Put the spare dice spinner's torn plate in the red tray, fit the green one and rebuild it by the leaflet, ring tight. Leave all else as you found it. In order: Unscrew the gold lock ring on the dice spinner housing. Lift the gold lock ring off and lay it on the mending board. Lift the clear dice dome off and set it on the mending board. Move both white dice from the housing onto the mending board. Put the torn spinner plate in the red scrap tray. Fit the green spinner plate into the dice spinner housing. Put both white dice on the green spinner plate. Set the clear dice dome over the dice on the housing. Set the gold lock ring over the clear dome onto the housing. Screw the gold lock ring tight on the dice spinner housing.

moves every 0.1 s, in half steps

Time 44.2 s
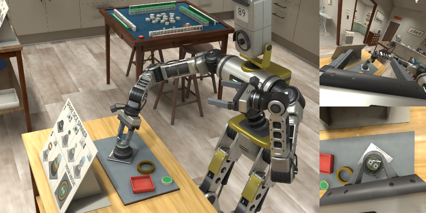C530 R466771643472594481445500583053e499728722 L552676582413507548547487587110e615743559

R500438485500498500500
R500454458500492500500
R499482431500488500500
R502516415500486500500
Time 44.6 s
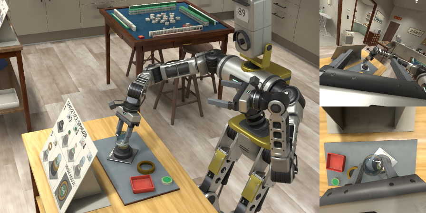C530 R466763632474594479439500579053e497725714 L552676582413507548547487587110e615743559

R502538413500486500500
R501554417500486500500
R500562427499488502500
R501570454499492502500
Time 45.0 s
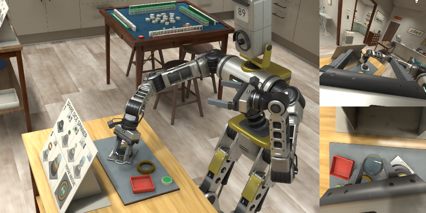C530 R466775615476594478432500573053e499728697 L552677582413507548547486587110e615743559

R501570482
R499556496
R500536500
R500516500
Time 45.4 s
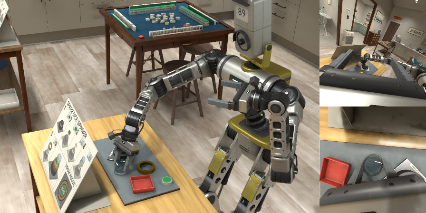C530 R466786614476594477431500573053e502732695 L552676582413507548547487587110e615743559

hold
hold
R502500501500500500515
hold
hold
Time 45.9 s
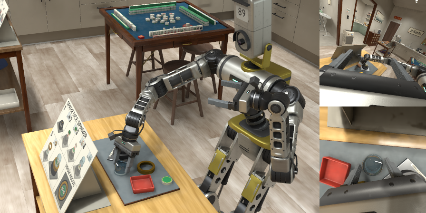C530 R466786614475594477431500573068e502733695 L552676582413507548547487587110e615743559

hold
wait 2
R500488500
R499472502
R498448506500496500500
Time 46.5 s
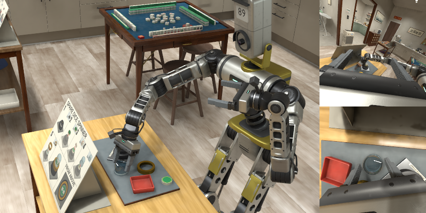C530 R466783614475594477431500573068e501732695 L552677582413507548547487587110e615743559

R499434516500490500500
R500436535501480498500
R502450552502470499500
R499466562502466499500
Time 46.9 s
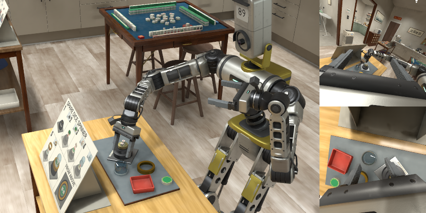C530 R466770621479594474422500562068e498727704 L552676582413507548547487587110e615743559

R500480565503466497500
R501486563503466497500
R501488563502466499500
R500494558502468499500
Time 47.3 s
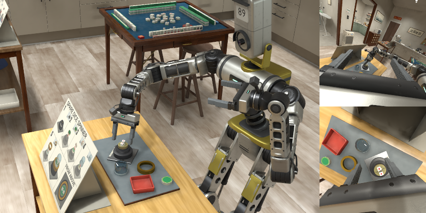C530 R466766635488595472408500540068e497724717 L552676582413507548547487587110e615743559

R500502550502472499500
R501514532502482499500
R500522515
R499516504
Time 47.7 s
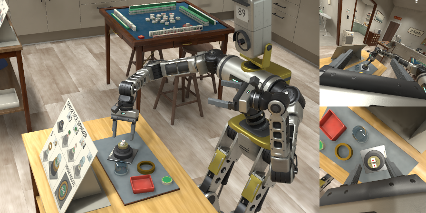C530 R467769643492596472404500527068e498725724 L552676582413507548547487587110e615743559

R500504500500500500500
hold
R500500500
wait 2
R500510500500498500460
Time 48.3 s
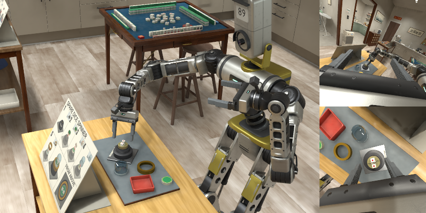C530 R466769643492596472404500526068e498725724 L552676582413507548547487587110e615743559

R500522500500498500460
R500528500500500500470
R498524499500500500500
R500514500
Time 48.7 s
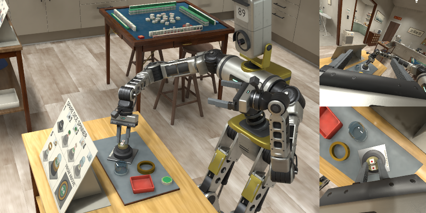C530 R466775643493596472403500526027e499727724 L552676582413507548547487587110e615743559

hold
R500500500
hold
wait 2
R500500500500500500482
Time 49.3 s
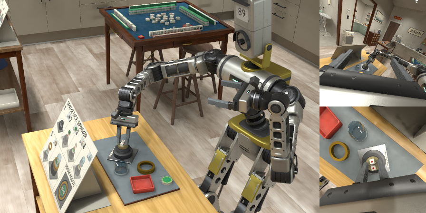C530 R466775643493596472403500526027e499727724 L552676582413507548547487587110e615743559

hold
hold
hold
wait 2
R499488502
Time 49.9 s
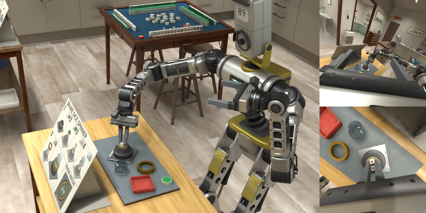C530 R466775643493596472403500526012e499727724 L552676582413507548547487587110e615743559

R500476506500502500500
R504476524500514500500
R506484543500524500500
R506504558500530500500
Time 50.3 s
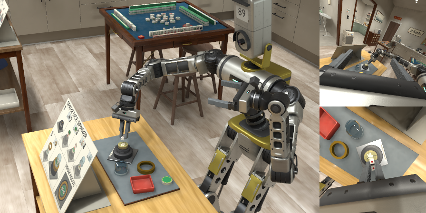C530 R467770649489596473407500537012e499725729 L552676582413507548547487587110e615743559

R506520564500534500500
R508530565501536498500
R508530567501536498500
R508532567500534500500
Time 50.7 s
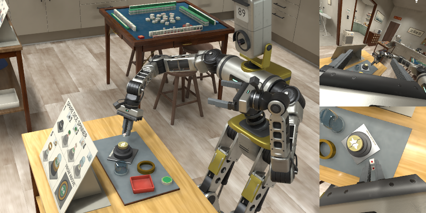C530 R469777664482596477421500561012e504725742 L552676582413507548547487587110e615743559

R509534563500532500500
R507544548501526498500
R504554530500516500500
R502546515
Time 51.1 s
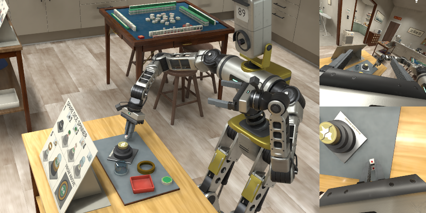C530 R470787673479596480432500573012e508724750 L552677582413507548547486587110e615743559

R501530504502502501500
R500514500
R501506498500500500500
hold
hold
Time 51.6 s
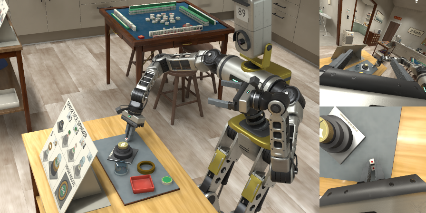C530 R470790673479596480432500573012e509726750 L552676582413507548547487587110e615743559

R500500500500500500512
hold
hold
hold
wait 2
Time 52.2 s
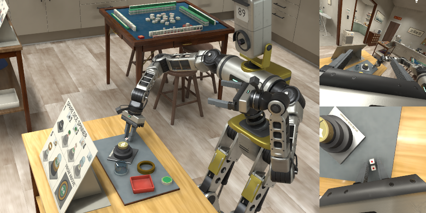C530 R470790673479596480432500573024e509726750 L552676582413507548547487587110e615743559

R498486499500500500538
R499470498
R498448485500502500500
R495434465499506502500
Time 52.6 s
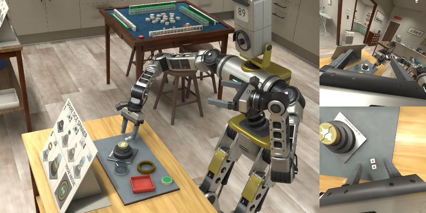C530 R470783672478596480433500574062e508724749 L552676582413507548547487587110e615743559

R492436440498508501500
R489448422498512501500
R488456413497514503500
R489464414497512503500
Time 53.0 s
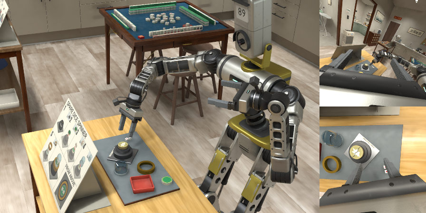C530 R468771656475595480439500579062e502726736 L552677582413507548547487587110e615743559

R491482424499510504500
R492500440499510502500
R495514465
R498522487
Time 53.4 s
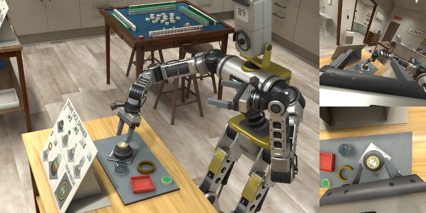C530 R466770643473594482444500583062e499728722 L552677582413507548547486587110e615743559

R501518498
hold
hold
hold
hold
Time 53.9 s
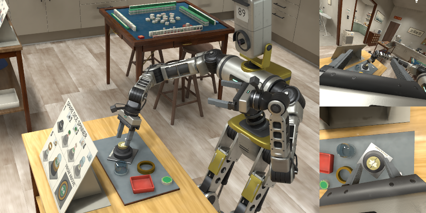C530 R466772643473594481444500583062e499729722 L552676582413507548547487587110e615743559

R500510500499500502500
R500522500
R500526500
R500522500
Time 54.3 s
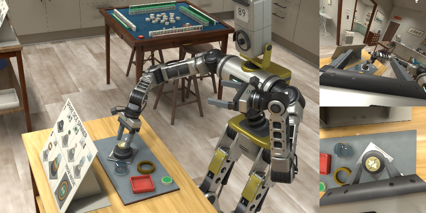C530 R466776643472594481444500583062e500730723 L552676582413507548547487587110e615743559

R500514500500502500500
hold
hold
hold
R500498500500500500476
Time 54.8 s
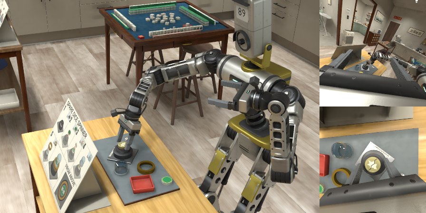C530 R466778643472594481445500583062e500731722 L552676582413507548547487587110e615743559

hold
R500500500
hold
hold
hold
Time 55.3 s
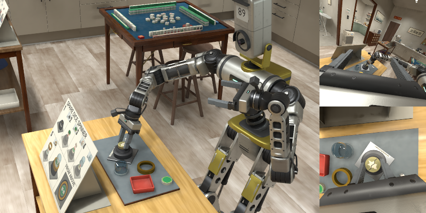C530 R466777643472594481445500583043e500731722 L552676582413507548547487587110e615743559

R500488500
R503474497500498500500
R510462480500496500500
R518462459500492500500
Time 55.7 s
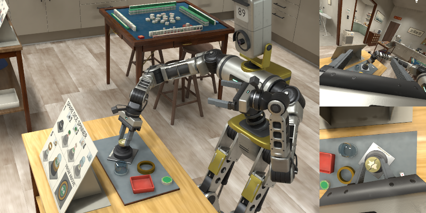C530 R467771640472594481443500582043e499730721 L552676582413507548547487587110e615743559

R526480439500486500500
R532500424500482500500
R537510415500482500500
R539510409499480502500
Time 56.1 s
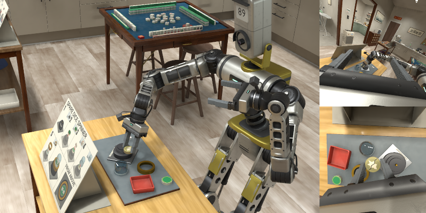C530 R475771623475594478433500574043e499730708 L552676582413507548547487587110e615743559

R542510406499480502500
R542512406498480499500
R541512408498480499500
R540512412500480500500
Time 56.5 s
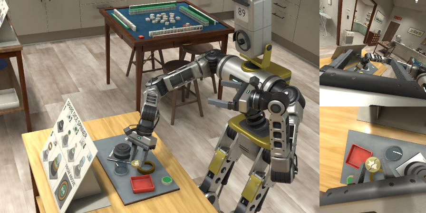C530 R484774602479594474422500563043e502730690 L552676582413507548547487587110e615743559

R535510423500482500500
R526508439498486501500
R517514463498492501500
R509518482500496500500
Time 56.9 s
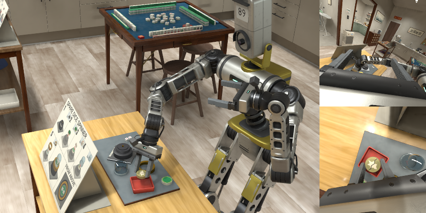C530 R489777591481594472417500556043e507730678 L552676582413507548547487587110e615743559

R504514495
hold
hold
hold
R500508500
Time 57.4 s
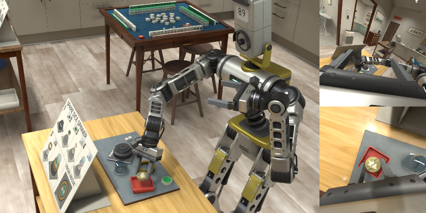C530 R489778591481594472417500555043e508730678 L552676582413507548547487587110e615743559

R498520499
R498536499
R500544500
R502538501
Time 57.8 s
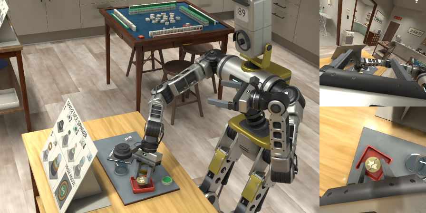C530 R489785591481594472417500555043e509733677 L552677582413507548547487587110e615743559

R500524500
R500510500
hold
R500500500
hold
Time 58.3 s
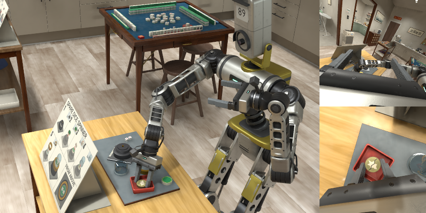C530 R489788591481594472417500555043e510734677 L552676582413507548547487587110e615743559

R500500500500500500510
R500500500500500500508
hold
hold
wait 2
